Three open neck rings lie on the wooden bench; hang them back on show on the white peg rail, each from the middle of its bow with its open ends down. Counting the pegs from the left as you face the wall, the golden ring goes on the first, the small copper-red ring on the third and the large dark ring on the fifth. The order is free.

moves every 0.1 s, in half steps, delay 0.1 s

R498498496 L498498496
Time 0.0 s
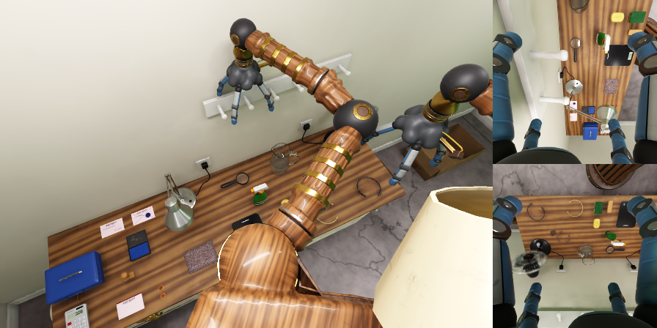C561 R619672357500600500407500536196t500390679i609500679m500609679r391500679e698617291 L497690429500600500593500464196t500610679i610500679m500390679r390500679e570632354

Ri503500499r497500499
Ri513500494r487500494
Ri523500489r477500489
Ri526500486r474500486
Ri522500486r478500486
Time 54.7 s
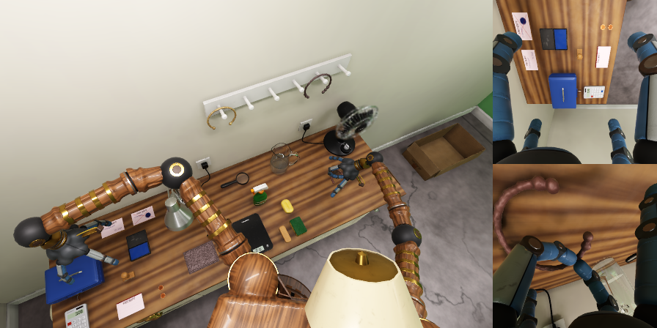C561 R626846421439579510422438512002t500490662i629500671m500511662r377500674e672779309 L353745294500600500593500464196t500610679i610500679m500390679r390500679e440691346

R515474475508520538500i501500499m500489492r505500502e543552440
R515476473508520538500
R515478473510520536500r504500501
R515480471512520537500
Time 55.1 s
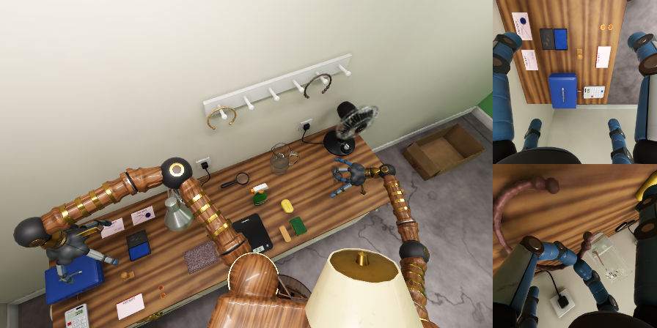C561 R629840416423558525444419518001t500490662i626500673m500511662r383500676e681793294 L353745294500600500593500464196t500610679i610500679m500390679r390500679e440691346

R517478471514520537500
R515476469514518537500
R515468469516516537500
R515458469516516537500
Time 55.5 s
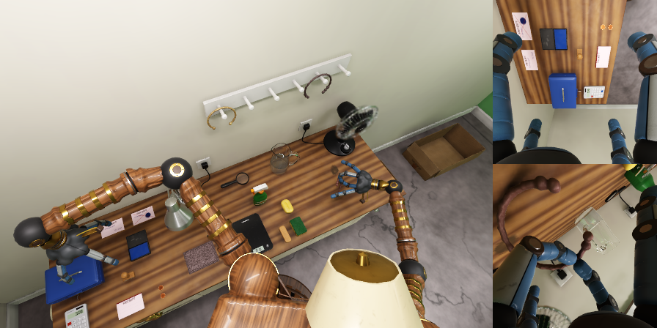C561 R632833411415532542471405514001t500490663i625500674m500511662r384500676e680810277 L353745294500600500593500464196t500610679i610500679m500390679r390500679e440691346

R515444467518516535500e479554441
R515436469519514533500e478546449
R515442473517508527500t500508493i504500497m500491493r500500501e479534467
R511454480513504521500e483522483
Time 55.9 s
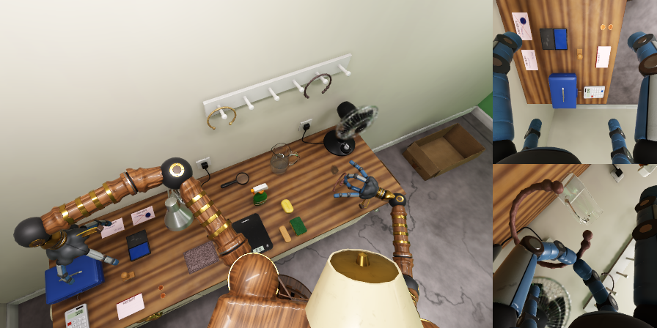C561 R635820405416506553495400503001t500490663i625500674m500510662r384500676e675820265 L353745294500600500593500464196t500610679i610500679m500390679r390500679e440691347

R505474488
R500492494502500504500
R502496498
hold
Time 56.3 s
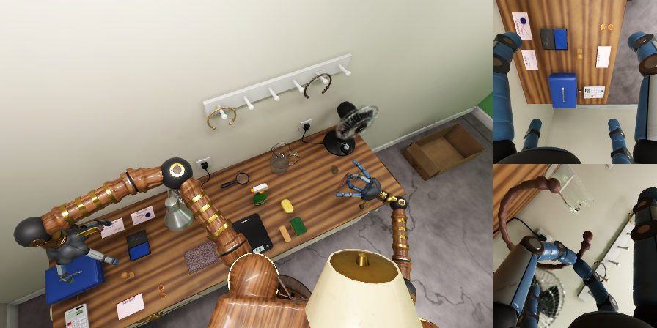C561 R636817404416501554500400501001t500490663i623500675m500511662r384500677e674822263 L353745294500600500593500464196t500610679i610500679m500390679r390500679e440691347

hold
hold
R498498496
R498498498
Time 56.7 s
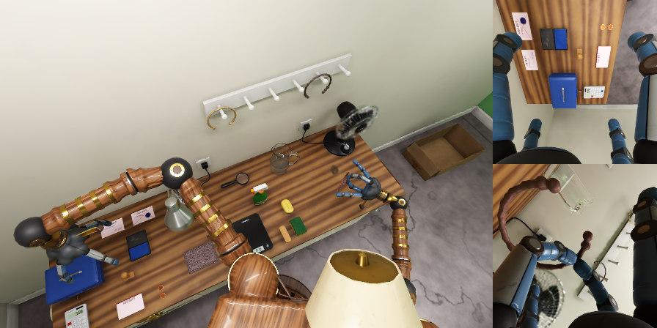C561 R636817404416501554500400501001t500490663i623500675m500511662r384500677e674822263 L353745294500600500593500464196t500610679i610500679m500390679r390500679e440691347

hold
hold
hold
R498482496506502496500
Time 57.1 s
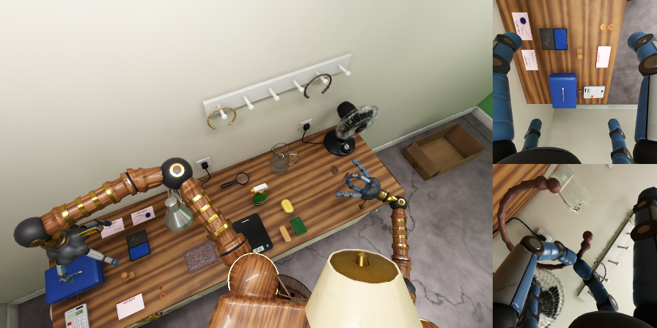C561 R636817404416501554500400501001t500490663i623500675m500511662r384500677e674822264 L353745294500600500593500464196t500610679i610500679m500390679r390500679e440691347

R492464498512504493500
R482446497516506491500
R472432499521508487500
R456420500525510481500e496502494
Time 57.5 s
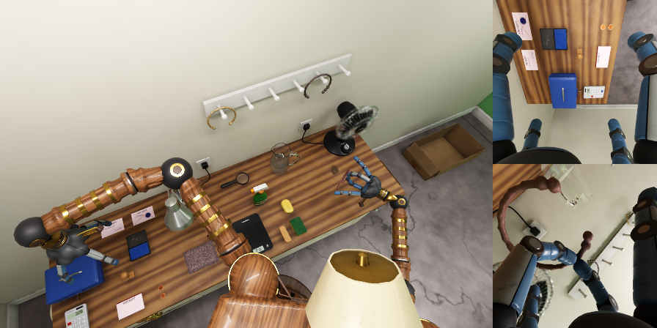C561 R632806405419500558491401489001t500490663i623500675m500511662r384500677e673823262 L353745294500600500593500464196t500610679i610500679m500390679r390500679e440691347

R442414503529512479500e496502498
R434416505531514477500e494502504
R430420505529514477500
R426420505529512477500
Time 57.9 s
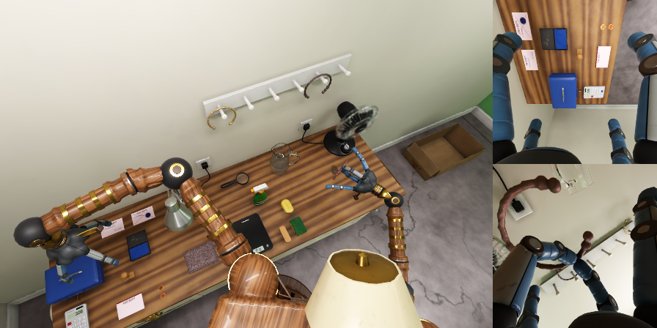C561 R617788407425501566472409469001t500490663i623500675m500511662r384500677e672823262 L353745294500600500593500464196t500610679i610500679m500390679r390500679e440691347

R424422507529512475500
R420426508529514475500
R418428508527514473500
R418428508527512473500
